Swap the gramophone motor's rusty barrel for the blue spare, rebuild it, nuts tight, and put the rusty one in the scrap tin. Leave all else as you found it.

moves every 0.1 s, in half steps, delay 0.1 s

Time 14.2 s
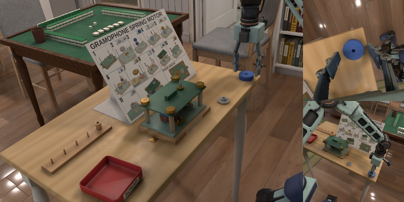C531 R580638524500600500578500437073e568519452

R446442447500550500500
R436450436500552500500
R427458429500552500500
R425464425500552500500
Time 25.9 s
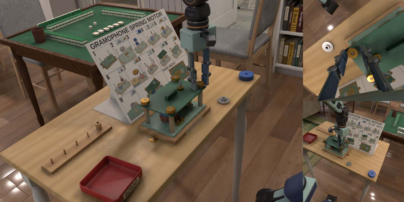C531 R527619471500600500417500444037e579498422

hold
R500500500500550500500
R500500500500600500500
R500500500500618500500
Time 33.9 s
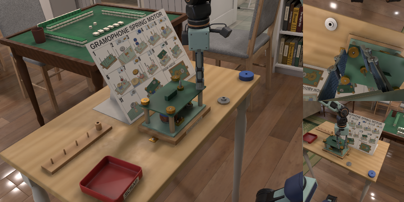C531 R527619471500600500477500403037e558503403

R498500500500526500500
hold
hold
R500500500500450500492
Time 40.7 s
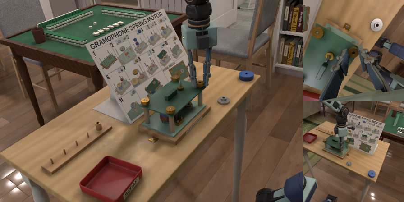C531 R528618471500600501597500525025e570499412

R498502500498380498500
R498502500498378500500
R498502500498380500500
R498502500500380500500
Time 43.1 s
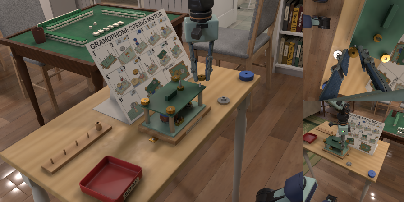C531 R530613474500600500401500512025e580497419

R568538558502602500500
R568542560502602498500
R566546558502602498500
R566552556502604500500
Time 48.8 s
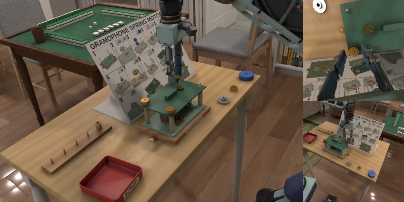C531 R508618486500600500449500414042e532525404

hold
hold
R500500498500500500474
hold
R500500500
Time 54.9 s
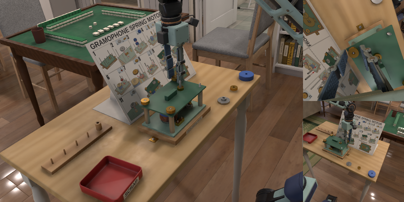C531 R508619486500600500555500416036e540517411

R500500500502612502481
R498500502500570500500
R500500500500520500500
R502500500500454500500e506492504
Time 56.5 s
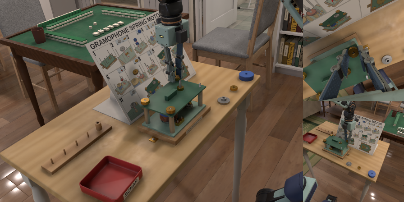C531 R509619486500600500566500575025e551510420

R498504500498380500500
R498504500500380500500
R498504500498380500500
R498504500498382500500
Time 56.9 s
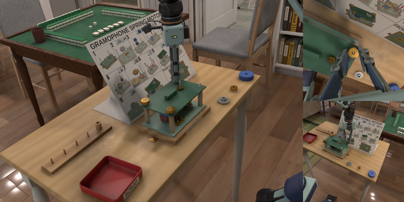C531 R509619486500600500483500599025e556508424

R498504500498378500500e515498517
R498504498498378500500
R498504498498382498500
R498504498498382498500
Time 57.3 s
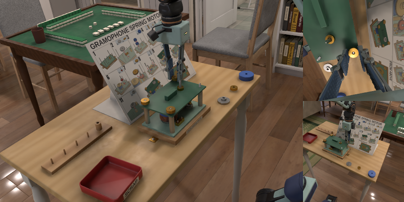C531 R509618486500600500412500548025e560508428

R498504498498380500500
R498504498498380500500
R498504498498388500512
R498504498498430500500
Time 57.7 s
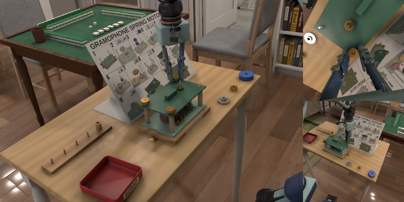C531 R509618486500600501408500461025e565507433

R500504498498474500500
hold
R500500500500500500500
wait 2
R500500500500550500500
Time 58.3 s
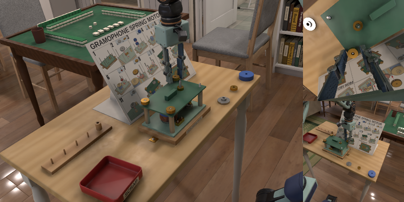C531 R508619486500600500418500442037e566507435

R502500500500600500500
R500500500500618500500e476502476
R500500500502620500500
R498500500502620500500
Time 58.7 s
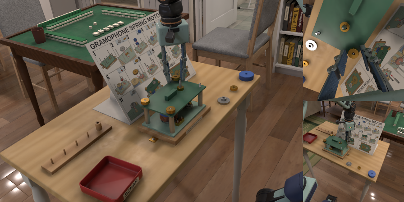C531 R509619486500600500400500497037e563507432

R500500500502620500500
R500500500502620502500
R500500500502620502500
R502498500500622500500
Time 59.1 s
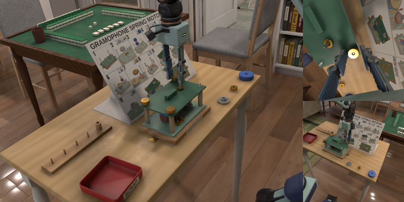C531 R508619486500600500435500576037e559508427

R500500500500620500500
R500500502502618500500
R500500500502618500500e474508476
R500500500502620502500
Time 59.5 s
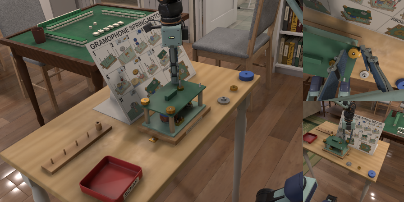C531 R508619486500600500520500598037e555509423

R500500500502622502500
R502498500500622502500
R500500500500620500500e470516476
R500500500502620500500
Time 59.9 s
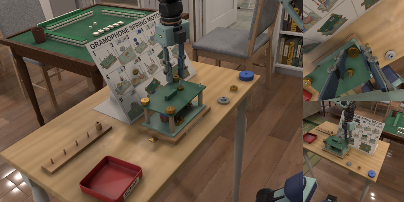C531 R508619486500600500589500545037e550511418

R498500500502618500500
R500498500502618502500
R500500500502618502500
R500500500502620502500e468524476
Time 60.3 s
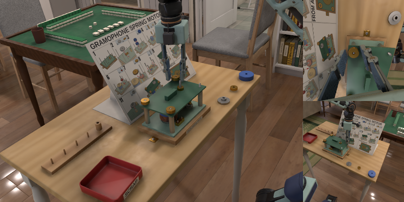C531 R508619486500600500591500459037e544514413

R500500500500622502500
R500500500500620502500
R500500500502612500481
R500500500502570500500
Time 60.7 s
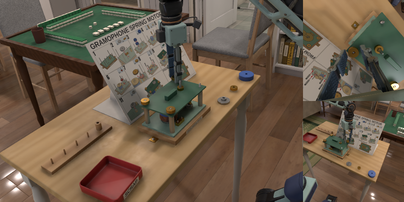C531 R508619486500600500524500403037e537520408

R500500500500518500500
R502500502500456500500e509492507
R502500500498406498500
R502500502498382498492
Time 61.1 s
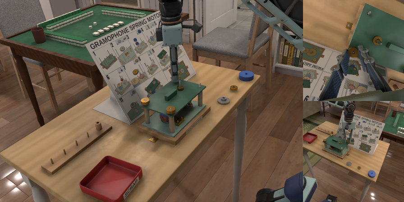C531 R508619486500600500507500400025e536521407

R502502502498380498500
R502502502498382500500e528478522
R500502502498380498500
R500502502498380498500
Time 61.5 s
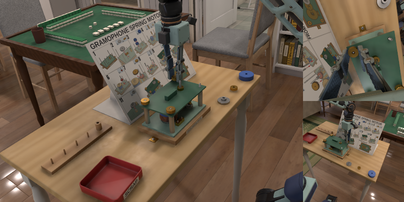C531 R508619486500600500582500442025e542515412

R500502502498378498500
R500502502498380498500
R500502502498380498500
R498502502498380498500e521490521
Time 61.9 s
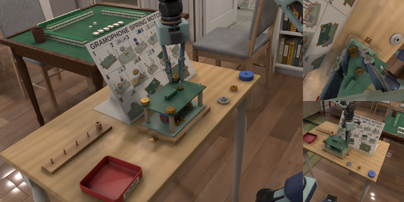C531 R508619486500600500596500527025e549511417

R498504502500378500500
R498504502500380500500
R498504502498380500500
R498504500498380498500
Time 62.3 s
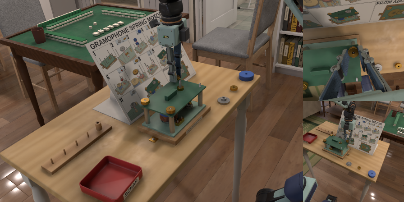C531 R509618486500600500538500593025e554509422

R498504500498380498500e515498517
R498504500498380500500
R498504500498380500500
R498504498498378500500
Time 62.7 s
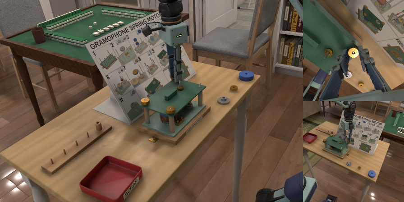C531 R509618486500600500452500587025e558508426

R498504498498380500500
R498504498498380498500
R498504498498380498500
R498504498498380498500e511502517
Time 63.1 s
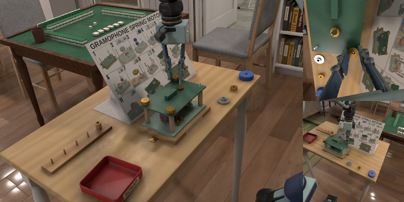C531 R509618486500600501401500516025e563507431

R498504498498388498512
R498504498498428498500
R500504498498480500500
R500502498500544500500
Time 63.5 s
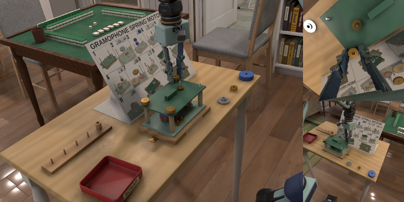C531 R508618486500600500417500444032e566507434

R500500500502594500500
R500500500502616500500
R500500500500620502500
R500500500500620502500
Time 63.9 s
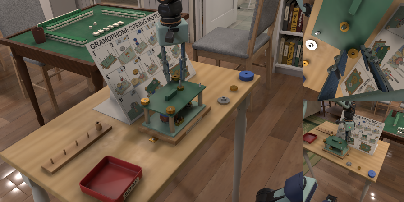C531 R508619486500600500400500497037e563507432

R500500500502620500500
R500500500502620500500e474504476
R500500500500618500500
R500500500500618500500
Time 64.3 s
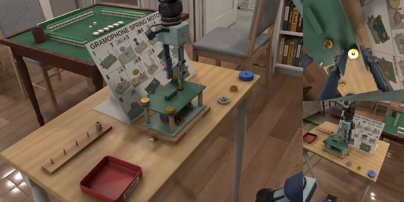C531 R508619486500600500436500577037e559508427

R502500502502620500500
R500498500502618500500
R500500500502618500500
R500500500502620502500
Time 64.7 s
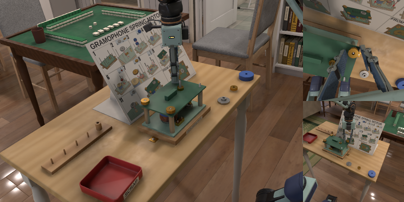C531 R508619486500600500520500598037e555509423

R500500500502620502500e474510476
R500498500500620502500
R500500500500620500500
R502500500502618500500
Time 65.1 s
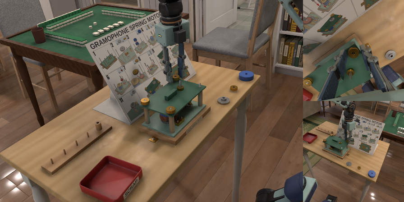C531 R508619486500600500590500544037e550511418

R500500500502618502500
R500500500502618502500e468520474
R500500502500620500500
R498500500500620500500
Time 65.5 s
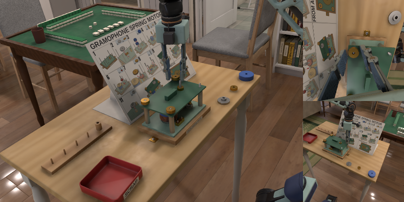C531 R509619486500600500591500458037e544514413

R500500500502620502500
R500500500502618502500
R500500498502620502500
R500500500502620500500e466534476
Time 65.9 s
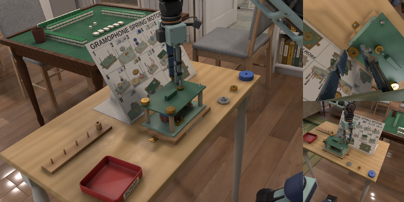C531 R508619486500600500524500403037e538519408

R500498500500610500481
R500500500500572500500
R500500500500528500500
R500500500
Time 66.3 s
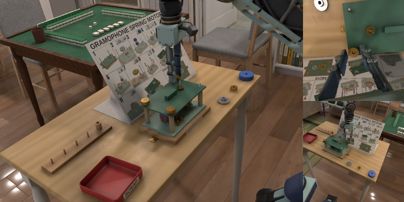C531 R508619486500600500451500413030e532525405

hold
hold
R500500500500500500492
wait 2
R500500500500450500500
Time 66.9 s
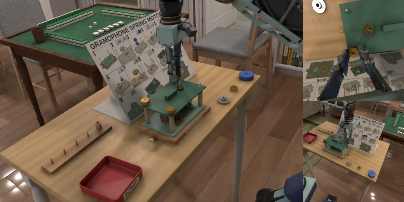C531 R508619486500600500449500414025e532525405

R500500500500400500500e523474512
R500500500498382500500
R500502500498380498500
R500502502498380498500
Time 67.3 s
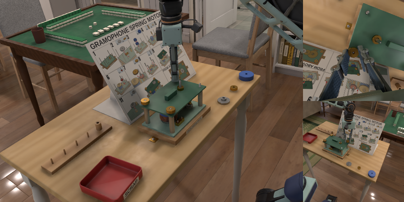C531 R508619486500600500505500400025e536521407

R500502502498380498500
R500502502498380500500e528480522
R500502502498380498500
R500502502498380498500
